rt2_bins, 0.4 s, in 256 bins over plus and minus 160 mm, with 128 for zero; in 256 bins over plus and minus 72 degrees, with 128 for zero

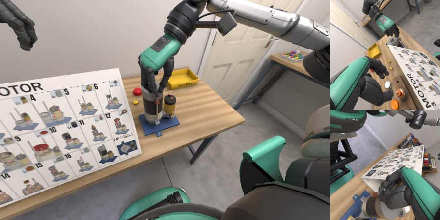R 381 -124 216, 1 0 -100, -22 98 0, 0, tips 16 39 123, 24 54 126, 6 51 124, -10 43 56, -22 42 51. L 495 163 327, 1 1 -100, -1 100 1, 36, tips 15 -21 124, 24 -73 125, 6 -72 125, -10 -40 66, -22 -39 59. Base. Camera 136 -33 422, 60 -30 -74, -39 -92 5

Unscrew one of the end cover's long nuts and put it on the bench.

0 128 129 127 128 128 219 255 128 128 128 128 128 128 128 128 128 128 128 128 128 128 128 128 128 128 128 128 128 157 128 128 128 128 128 128 128 128 128 128 128 128 128 128 128 128 128 128
